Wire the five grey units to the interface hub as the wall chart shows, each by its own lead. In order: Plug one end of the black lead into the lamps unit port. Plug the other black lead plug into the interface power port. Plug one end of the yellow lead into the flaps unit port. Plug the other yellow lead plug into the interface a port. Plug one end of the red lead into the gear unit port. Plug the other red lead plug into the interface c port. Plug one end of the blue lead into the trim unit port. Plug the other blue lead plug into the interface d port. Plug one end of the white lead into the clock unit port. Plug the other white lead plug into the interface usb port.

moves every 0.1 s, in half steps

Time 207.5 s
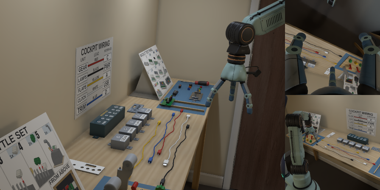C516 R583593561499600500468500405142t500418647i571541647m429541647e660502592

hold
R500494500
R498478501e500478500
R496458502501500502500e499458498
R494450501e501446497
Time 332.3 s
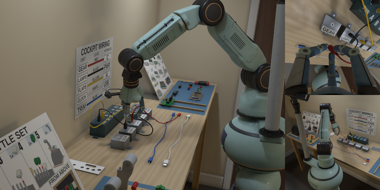C516 R495624595507595532529468590017t500475647i512505645m488504645e562517602

R458508504536498488500
R463510504534498489500
R465512505534498489500
R469512504537498490500
R475512501535498490500
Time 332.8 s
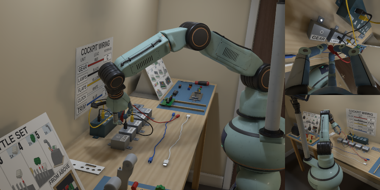C516 R486625597516578560523438575017t500475647i512505645m488504645e550539592

R483518500529500491500
R489526500523500493500
R494534500514498497500
R498534501
R500526500
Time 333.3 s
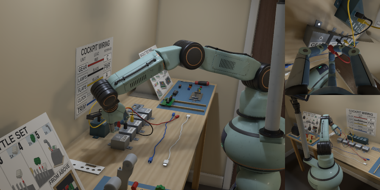C516 R484633597519569570520427566017t500475647i512505645m488504645e545556587

R500518500
R500510500
hold
R500502500
hold
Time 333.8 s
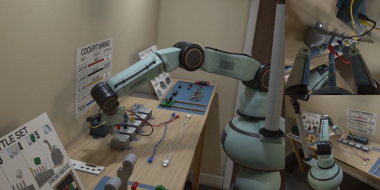C516 R484634597519569570520427566017t500475647i512505645m488504645e545557587

hold
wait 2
R499512496
R494522491
R495520493
R500512500
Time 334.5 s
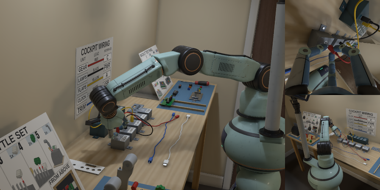C516 R483638596519569570520427566017t500475647i512505645m488504645e544561586

R507508506
R507508508
R503506503
R499506498
hold
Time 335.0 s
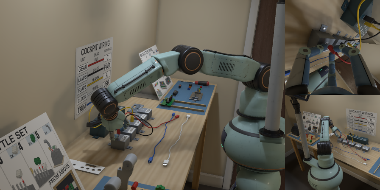C516 R484640597519569570520427566017t500475647i512505645m488504645e544561586

hold
hold
hold
hold
R498500501486500503500
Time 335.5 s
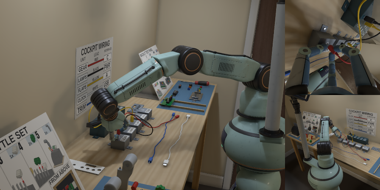C516 R484640597519569570520427566018t500475647i512505645m488504645e544561586

R499498503471498507500
R501496504465498510500
R503496503465500510500
R501496502465500510500
R501498502464498512500
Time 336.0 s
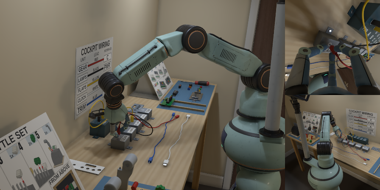C516 R484640597510589545525454585018t500475647i512506645m488505645e547542594

R501498504464498512500
R501496504463498510500
R500498504463498510500
R500498504465498510500
R501498504463498510500
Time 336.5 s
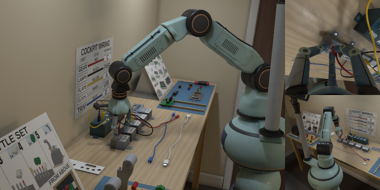C516 R484639597501599517526483595018t500475647i512506645m488505645e552528605

R501500504463500510500
R500500504465500510500
R500500504467498509500
R499502503479498506500
hold
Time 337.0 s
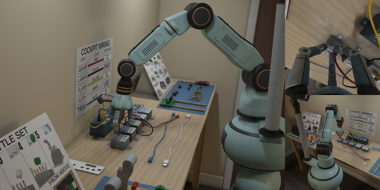C516 R484639597492599488524513596018t500475647i512506645m488505645e555522614

R500504500
R501506502
hold
hold
hold
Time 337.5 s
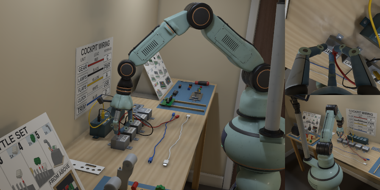C516 R484640597492599488524513596018t500475647i512506645m488504645e555522615

hold
hold
R500502500
hold
Ri494499499m507500499
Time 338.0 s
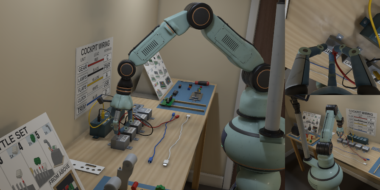C516 R484640597492599488524513596017t500475647i512506645m489504645e555522615

Ri485493491m516493491
hold
Ri484493490m515495490
Ri484496492m515498492
Ri484498492m514500493
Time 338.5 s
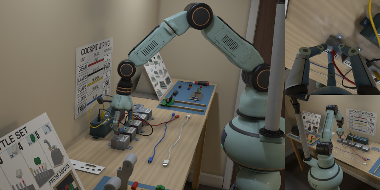C516 R484640597493599488524513596016t500475647i513502644m490500644e555522615

Rm514500493
hold
hold
hold
R501504502499500503500
R501506502497500503500
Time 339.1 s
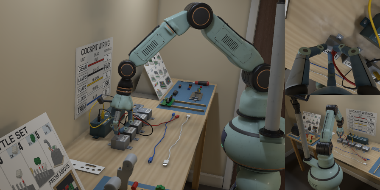C516 R484640597491599488524514596016t500475647i512502644m489501644e555522615

R503508501
R503510501
R500512500
R500512500
R500510500
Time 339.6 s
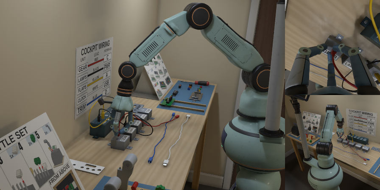C516 R484641598491599487524515596016t500475647i512502644m489500643e555522615

R500512500
R500514500
R500514500
R500514500
R500516500
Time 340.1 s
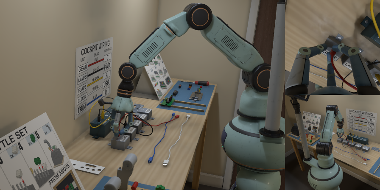C516 R484642598491599487524515596016t500475647i512500643m489498642e554523615

R500518500
R500516500
R500510500
R501510502
R501512502
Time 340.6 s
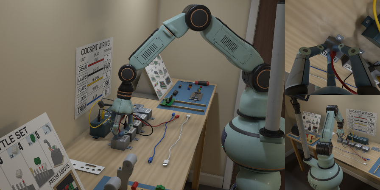C516 R484644598491599487524515596016t500475647i512501643m489498642e553524615

hold
hold
R502512499501500502500
R502514499501500504500
R501516502
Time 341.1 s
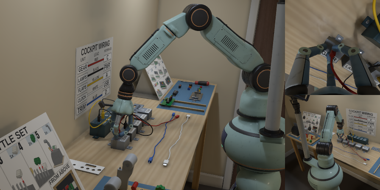C516 R484645598489599487524515596016t500475647i512500643m489497642e554523615

R501518502
R501518502
R500512500
hold
hold
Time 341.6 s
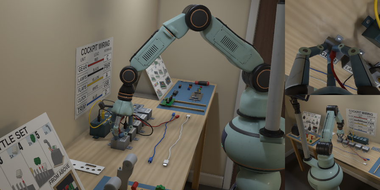C516 R484646598489599487524515596015t500476647i512501643m490498642e553524615

hold
hold
Rt500500499
hold
hold
R502512499t500500501
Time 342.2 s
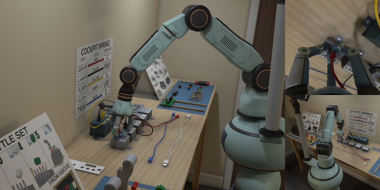C516 R484646598489599487524515596014t500476646i510501642m490498642e553524615

Rt500500502
Rt500501502
hold
hold
Rt500499501i487498494
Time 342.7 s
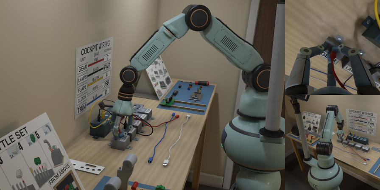C516 R484646598488598487524516596013t500477647i510502643m491499642e553524615

R503512501504500499500i491498496m508499497
R503506501t500499500i497500499m503500499
R503502501i500501500m500501500
R500502500t500497500i502502500m498503500
R500502500t500495500i504505500m496505500
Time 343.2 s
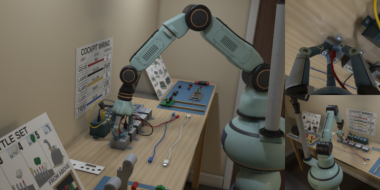C516 R484646598489599488524514596019t500475647i514502644m487498642e554523615

Rt500493499i512511501m486513502
Rt500496499i515514502m483515503
R500500500i516515503m481517504
R502500499i512513503m483516504
R502498499i503503501m486516504
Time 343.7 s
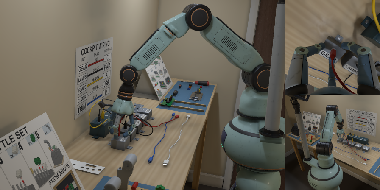C516 R484645598489599488524514596048t500470646i531519646m474513644e554523615

R503498501i497498500m488515504
Ri495495500m490512504
Rm493509503
Rm494507503
Rm495506503
R500502500t500506500i494497500m500500502
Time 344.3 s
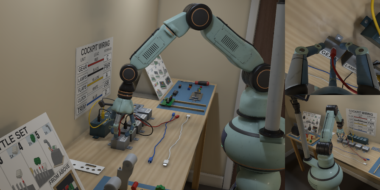C516 R484644598489599488524514596048t500469646i526515646m470519646e554523615

R500490500506500493500t500510500i496498500m507494501
R500476500513500488500t500504500i496498500m509493500
R497468499514500488500t500504500i496498500m511492499
R500472500512500491500t500502500i496498500m505496499
R500480500508500493500t500503500i496498500m504497500
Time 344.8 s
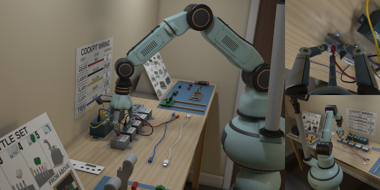C516 R484639598497600496525504597032t500477646i521512647m479512647e554523612

R500488500507500495500t500506498i493496497m507496497
R498494501t500501500i500499500m501500500
Rt500506498i493496497m507496497
Rt500498501i502501501m498501501
Rt500503499i496498498m504497498
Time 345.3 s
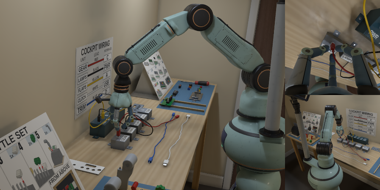C516 R484636599499600500525500597020t500482646i515509645m484509645e554523612

Rt500497502i503502502m497502502
Rt500498501
Ri503502502m497502502
hold
Rt500505500i496498500m504498500
hold
R503502501t500505500i496497500m504497500
Rt500505500i496497500m504497500
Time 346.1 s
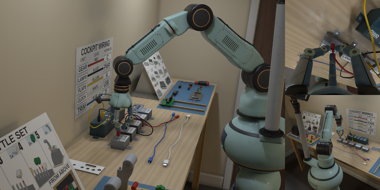C516 R485637599499600500525500597015t500485647i513508647m486508647e554523612

R500500500t500505500i496497500m504497500
Rt500505500i496498500m504498500
Rt500503499i496498498m504498498
Rt500509495i488493493m512494493
Rt500503499i496498498m503498498
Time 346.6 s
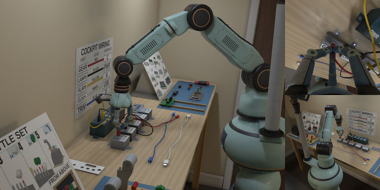C516 R485637599499600500525500597002t500491645i508505645m492505645e554523612

R500502500t500505498i494496497m506497497
R499502498t500507497i491495495m509495495
R499506498
R500510500
R500514500i491495495
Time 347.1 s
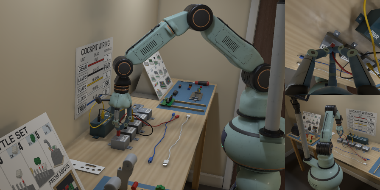C516 R484637599499600500525500597002t500492646i508505645m492505645e554523612

R502518499t500507496i490494494m510494494
R502522499t500508496
R502524499
R500522500i489494494m511494494
R502522499t500509495i488494494m512494494
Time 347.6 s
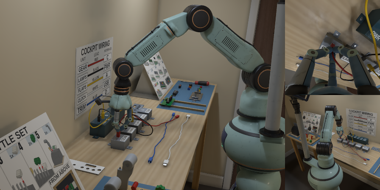C516 R484638598499600500525500597001t500492646i508504644m492504644e554524611

Ri487493493m512493493
Rt500510495m513493493
hold
Rt500511494i486493492
R502520499i487493493
R502510499t500505497i492496496m507496496
R502500499t500495499i502502500m498502500
R499492498t500490501i508505502m492505502
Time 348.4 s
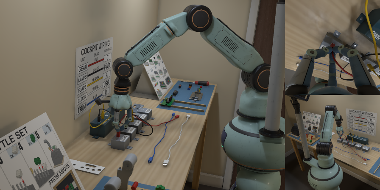C516 R484638598499600500525500597004t500490645i509505645m491505645e554524611

R499486496499500498500t500489501i509506502m491506502
R498482494m492505502
R499484496t500497501i503502501m496502501
R499488498m499501500
Rt500501500
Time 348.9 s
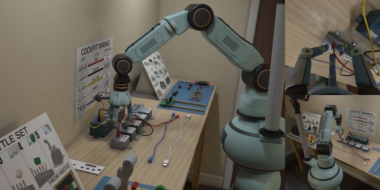C516 R484634598500600500525500597023t500480647i517510647m483510646e555523611

hold
hold
hold
R496478480502496499500
R492458464504488499500
R499458477505478496500
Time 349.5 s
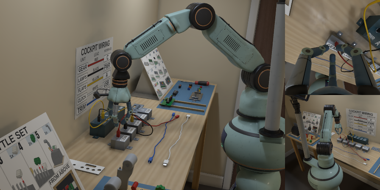C516 R483630594500600501521499598022t500481646i517509647m483510646e556522609

R508472503507470495500
R512478519507466495500
R517482526508464493500
R519484527507464491500
R520486529507464491500
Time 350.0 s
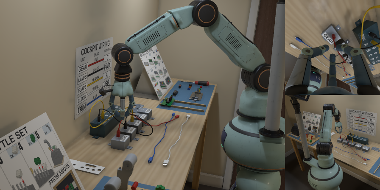C516 R487623598505600509490492599022t500481646i517509647m483510646e558519610

R522486532507464491500
R523488536505464491500
R524490538505464491500
R526492539507464491500
R527492541506464489500
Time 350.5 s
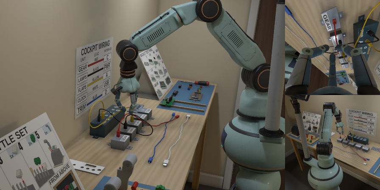C516 R494620609509598517453489588022t500481646i517509647m483510646e562514612

R530494542506466487500
R530494544506466487500
R531496546506466487500
R532496548504466488500
R531496550503464486500
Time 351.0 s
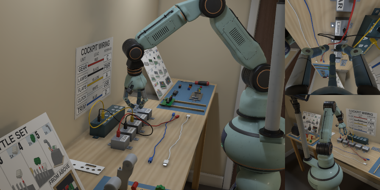C516 R503618622513596525426493567022t500481646i517509647m483510646e566510616

R533498549505466485500
R532500548505466485500
R533500549503466486500
R533500551502468484500
R533500551504468483500
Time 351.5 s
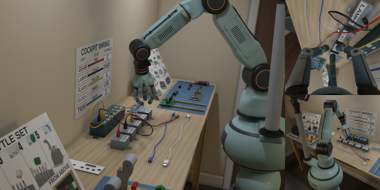C516 R512618636518593532409503541022t500481646i517509647m483510646e569507620

R533500549504468483500
R533500549501466482500
R533500551501468482500
R533502549501468482500
R533504551503468480500
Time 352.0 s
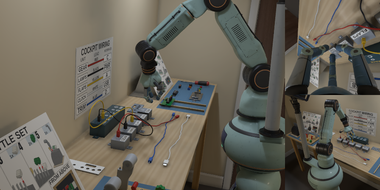C516 R521618650521589540402518511022t500481646i517509647m483510646e572504624

R533504549503468480500
R532504548501468480500
R531506546500468478500
R531508546500470478500
R528510543500470478500
